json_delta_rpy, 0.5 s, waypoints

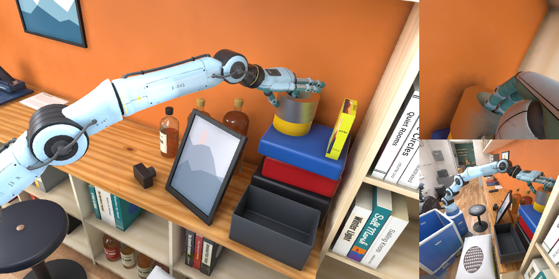R 424 -1019 385, 19 -47 -86, -12 -88 46, 26, tips 15 37 149, 29 81 149, 5 80 149, -21 172 116, -45 147 101. Camera -276 -507 784, 77 -30 -57, -32 -94 7

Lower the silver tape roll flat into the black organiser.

{"arm": {"position": {"x": -71.5, "y": 63.5, "z": 37.3}, "rotation": {"roll": -1.2, "pitch": 0.4, "yaw": -7.9}, "grip": 0.10, "thumb": {"thumb_x": -0.4, "thumb_y": 21.1, "thumb_z": -5.9}, "index": {"index_x": -0.4, "index_y": -9.7, "index_z": -2.6}, "middle": {"middle_x": -0.2, "middle_y": -9.8, "middle_z": -3.3}, "ring": {"ring_x": -0.7, "ring_y": -0.1, "ring_z": 0.1}, "little": {"little_x": 0.1, "little_y": 0.0, "little_z": 0.0}}}
